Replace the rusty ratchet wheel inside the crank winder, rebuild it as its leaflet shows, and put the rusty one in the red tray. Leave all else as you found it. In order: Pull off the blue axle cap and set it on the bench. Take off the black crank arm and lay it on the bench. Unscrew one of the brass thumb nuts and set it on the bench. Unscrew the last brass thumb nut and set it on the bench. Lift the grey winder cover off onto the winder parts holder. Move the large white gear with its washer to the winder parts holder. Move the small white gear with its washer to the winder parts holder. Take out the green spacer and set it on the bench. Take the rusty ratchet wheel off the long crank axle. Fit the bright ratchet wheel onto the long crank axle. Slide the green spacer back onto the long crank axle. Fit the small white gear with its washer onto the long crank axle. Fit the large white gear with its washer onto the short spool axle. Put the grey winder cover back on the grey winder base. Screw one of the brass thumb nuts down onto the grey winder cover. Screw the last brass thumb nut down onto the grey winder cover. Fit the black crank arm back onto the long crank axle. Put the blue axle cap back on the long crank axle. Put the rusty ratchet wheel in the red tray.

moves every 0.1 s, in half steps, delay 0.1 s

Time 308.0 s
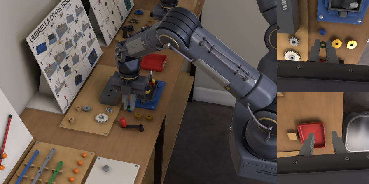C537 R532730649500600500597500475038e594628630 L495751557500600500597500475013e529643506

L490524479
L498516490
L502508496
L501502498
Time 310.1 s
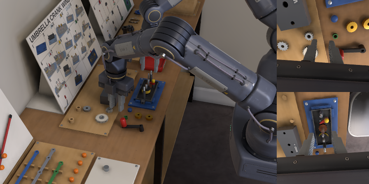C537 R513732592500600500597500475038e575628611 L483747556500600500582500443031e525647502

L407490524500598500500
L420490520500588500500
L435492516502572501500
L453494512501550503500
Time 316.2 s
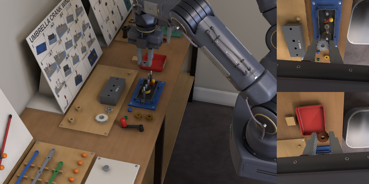C537 R528728639500600500597500475026e593626627 L510723590500600500595500469026e539639521

R512508538
R510504521
hold
hold
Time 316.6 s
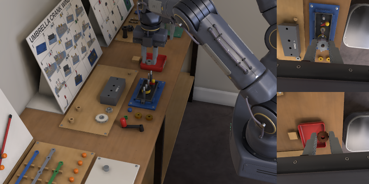C537 R531730649500600500597500475026e594628630 L513723591500600500597500475026e540638522

hold
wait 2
R499496497
hold
hold
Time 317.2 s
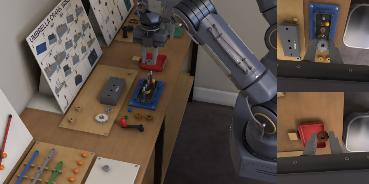C537 R531730649500600500597500475026e594628630 L513723591500600500597500474026e540639522

hold
L501508498500498500500
L501520498
L501538498
L501548498
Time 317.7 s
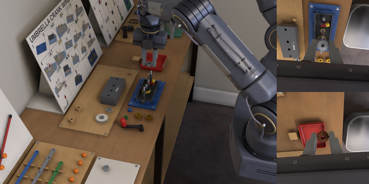C537 R531730649500600500597500475026e594628630 L513726591500600500597500475026e540639523

L501546498
L501532498
L502522496
L502514496
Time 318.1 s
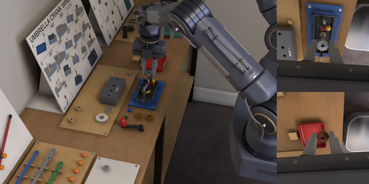C537 R531730649500600500597500475026e594628630 L513735591500600500597500475026e538643525

L502506496
hold
hold
L501506498
L501516498
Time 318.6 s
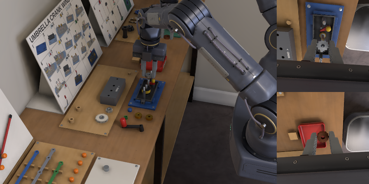C537 R531730649500600500597500475026e594628630 L513737591500600500597500475026e538644525

L501530498
L501540498
L501538498
L501530498
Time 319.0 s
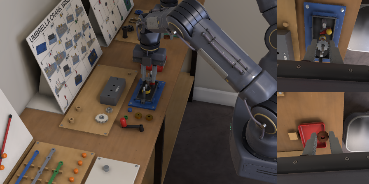C537 R531730649500600500597500475026e594628630 L513743591500600500597500475026e537647527

L501520498
L501512498
L501506498
hold
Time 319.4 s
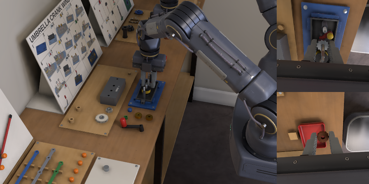C537 R531730649500600500597500475026e594628630 L513749591500600500597500475026e536649528

hold
hold
L502498496500500500512
hold
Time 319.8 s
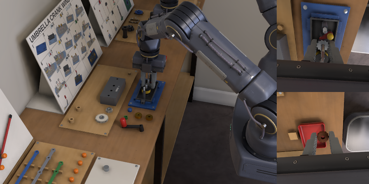C537 R531730649500600500597500475026e594628630 L513749591500600500597500475026e536650528

hold
L501498498
hold
hold
L501494498
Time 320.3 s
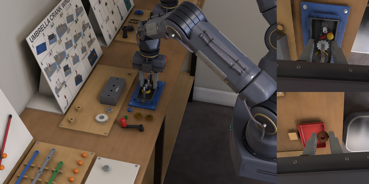C537 R531730649500600500597500475026e594628630 L513749591500600500597500475038e536650528

L501484498
L501466498
L501444498
L497434492
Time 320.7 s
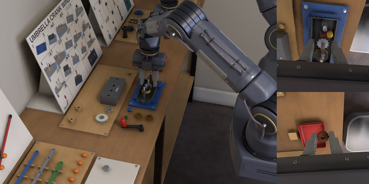C537 R531730649500600500597500475026e594628630 L513746591500600499597500475038e536648527

L494440481
L484460465500500500488
L475484449
L466508431
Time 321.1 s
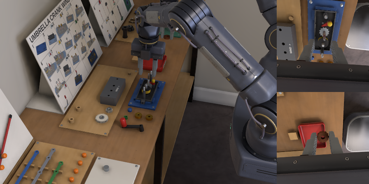C537 R531730649500600500597500475026e594628630 L511734588500600500597500475038e538641522

L459526418
L454536409
L454538409
L459534418
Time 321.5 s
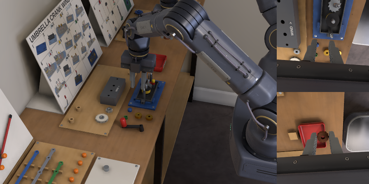C537 R531730649500600500597500475026e594628630 L502738571500600500597500475026e533640511

L465528428
L476520450
L485514468
L492508480
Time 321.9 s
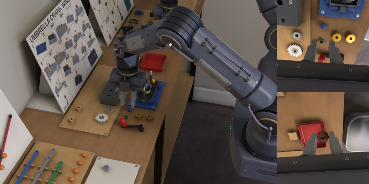C537 R531730649500600500597500475026e594628630 L495745556500600500597500475026e530641502

hold
hold
hold
L501508498
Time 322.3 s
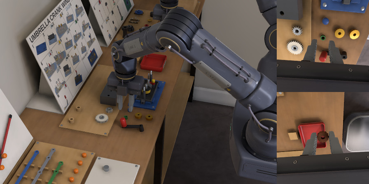C537 R531730649500600500597500475026e594628630 L493746554500600500597500475026e529641501

L501520498
L501534498
L501542498
L502534496
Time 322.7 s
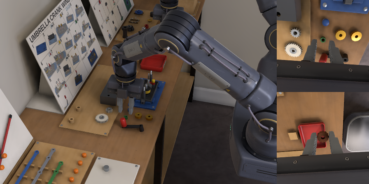C537 R531730649500600500597500475026e594628630 L493750554500600500597500475026e528643502

L503520499
L503508499
hold
hold
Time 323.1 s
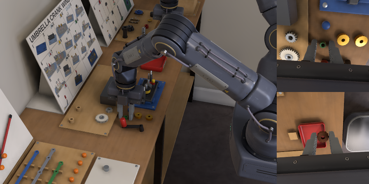C537 R531730649500600500597500475026e594628630 L494756554500600500597500475026e526646504

hold
L501498498503500499481
hold
L501500498500500500500
hold
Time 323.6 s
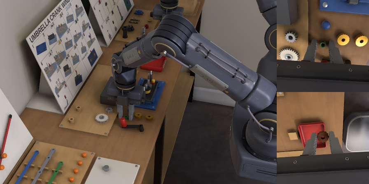C537 R531730649500600500597500475026e594628630 L493756554500600501597500475026e526646503

hold
L501498498
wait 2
L501492498
L501482498
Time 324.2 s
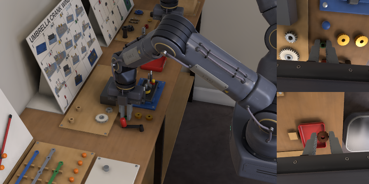C537 R531730649500600500597500475026e594628630 L493756554500600500597500475013e526646503

L503464499
L503440499
L503422499
L502410501
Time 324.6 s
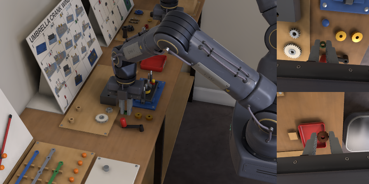C537 R531730649500600500597500475026e594628630 L494748554500600500597500475013e528642501

L509420514
L519442532
L532462557
L544480581
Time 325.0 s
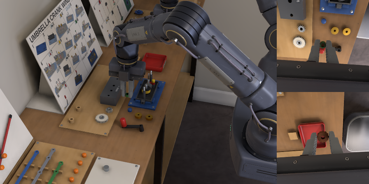C537 R531730649500600500597500475026e594628630 L495732557500600500597500475013e534635500

L551490594
L554490597
L550490591
L542492576
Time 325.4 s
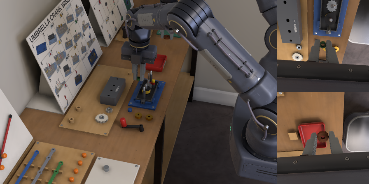C537 R531730649500600500597500475026e594628630 L506729577500600500597500475013e537637513

L533494558
L522494536
L511496517
L505498507
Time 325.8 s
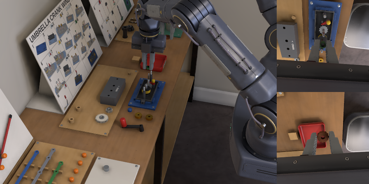C537 R531730649500600500597500475026e594628630 L512728590500600500597500475013e540639522

hold
hold
hold
L502510496
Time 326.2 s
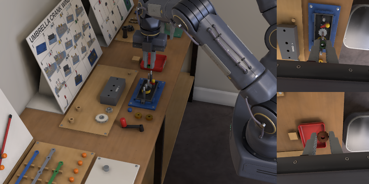C537 R531730649500600500597500475026e594628630 L513728591500600500597500475013e540640523

L502522496
L500534496
L499536497
L501530498
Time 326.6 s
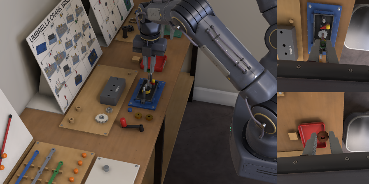C537 R531730649500600500597500475026e594628630 L513733591500600500597500475013e539641524

L503520499502500501500
L502508496
hold
hold
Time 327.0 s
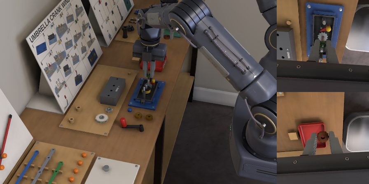C537 R531730649500600500597500475026e594628630 L513737591500600501597500475013e538643525

hold
L503510499e491512500
L503524499
L501534498
L501540498
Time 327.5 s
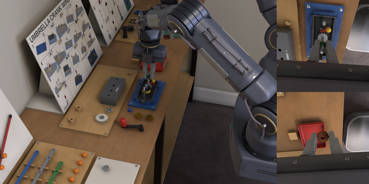C537 R531730649500600500597500475026e594628630 L513740591500600501597500475013e537645525

L501534498
L502520496
L502508496
hold
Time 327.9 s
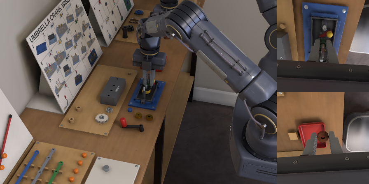C537 R531730649500600500597500475026e594628630 L513747591500600501597500475013e536648527

hold
hold
L501498498500500500513
hold
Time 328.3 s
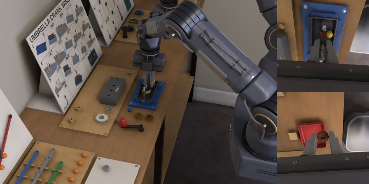C537 R531730649500600500597500475026e594628630 L513747591500600501597500475013e536648527

hold
hold
hold
hold
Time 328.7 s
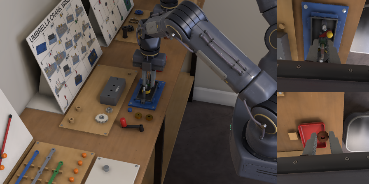C537 R531730649500600500597500475026e594628630 L513747591500600501597500475025e536648527

L501492498
L501484498
L501468498
L501448498
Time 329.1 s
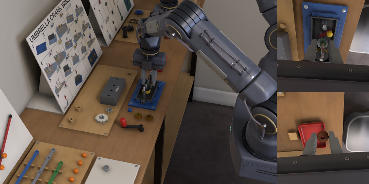C537 R531730649500600500597500475026e594628630 L513745591500600501597500475026e536648527

L495444493
L484456483
L468478470500500500506
L453500456
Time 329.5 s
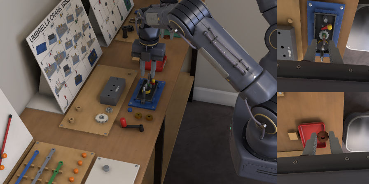C537 R531730649500600500597500475026e594628630 L511735590500600501597500475026e537643523

L439514444
L427522436
L423526431
L422526429
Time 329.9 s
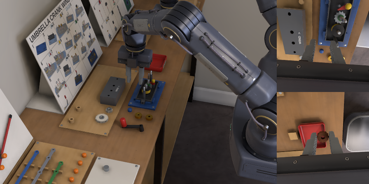C537 R531730649500600500597500475026e594628630 L499737579500600501597500475032e532644516

L430522435
L440520447
L454516458
L473508473
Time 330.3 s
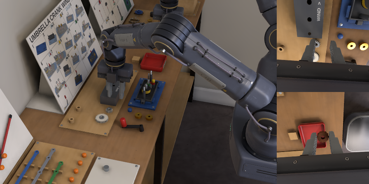C537 R531730649500600500597500475026e594628630 L483743565500600501597500475032e526650509

L486502484
L495500493
hold
hold
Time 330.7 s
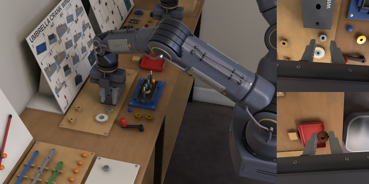C537 R531730649500600500597500475026e594628630 L479744561500600501597500475032e524651507

hold
hold
L503508499498500499500
L501520498
L501534498
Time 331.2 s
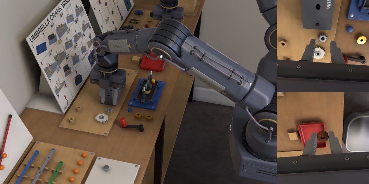C537 R531730649500600500597500475026e594628630 L479746561500600500597499475032e524652507

L501542498
L504536497
L501522498
hold
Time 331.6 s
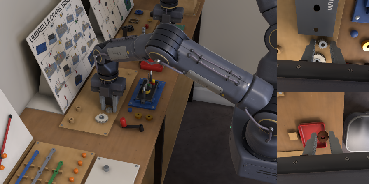C537 R531730649500600500597500475026e594628630 L479754561501600500597499475032e523656509

L501500498
hold
hold
L501498498500498500478
hold
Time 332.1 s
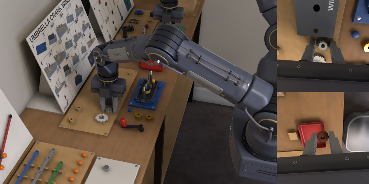C537 R531730649500600500597500475026e594628630 L479754561500600500597499475032e523657509

hold
hold
hold
hold
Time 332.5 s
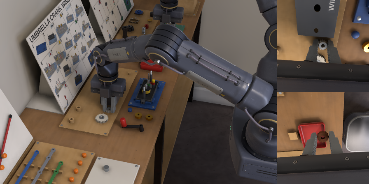C537 R531730649500600500597500475026e594628630 L479754561500600499597499476019e523657509

L502496496
L502488496
L501474498
L503448499
L503426499
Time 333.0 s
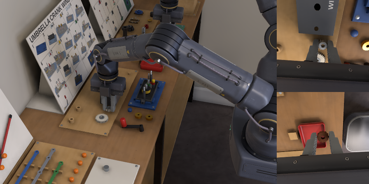C537 R531730649500600500597500475026e594628630 L479752561500600500597499476019e523655509

L504412502
L510412507
L528430521
L547454535
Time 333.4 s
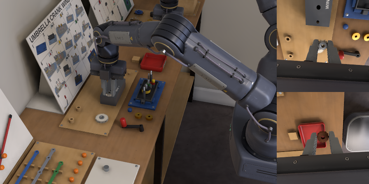C537 R531730649500600500597500475026e594628630 L480734562500600500597500476019e527647507

L567472554
L581482566
L587486572
L589486572502500501500
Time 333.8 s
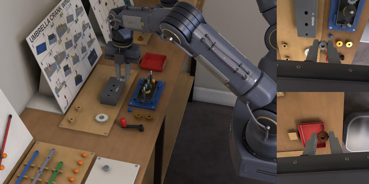C537 R531730649500600500597500475026e594628630 L493727574500600499597500476019e533641512

L579488565
L567490554
L543492535
L528494521
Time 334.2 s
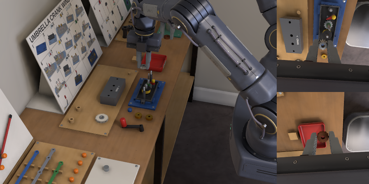C537 R531730649500600500597500475026e594628630 L509725588500600500597500476019e539639521

L514498507
hold
hold
L501498498
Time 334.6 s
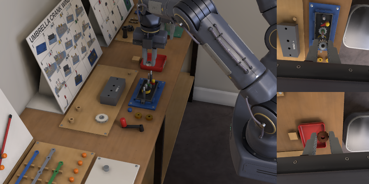C537 R531730649500600500597500475026e594628630 L513725591500600500597500476019e541639523

hold
L501506498
L501518498
L501534498500502500500
L501542498
L501540498
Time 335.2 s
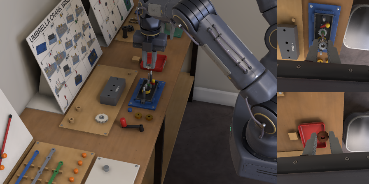C537 R531730649500600500597500475026e594628630 L513729591500600500597500475019e540640524

L501530498
L502520496
L502514496
hold
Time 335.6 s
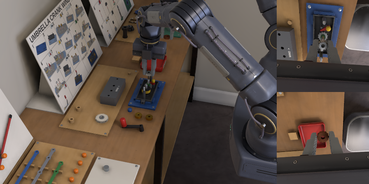C537 R531730649500600500597500475026e594628630 L513736591500600500597500475019e539643525

hold
L501498498
hold
L501500498
L501508498
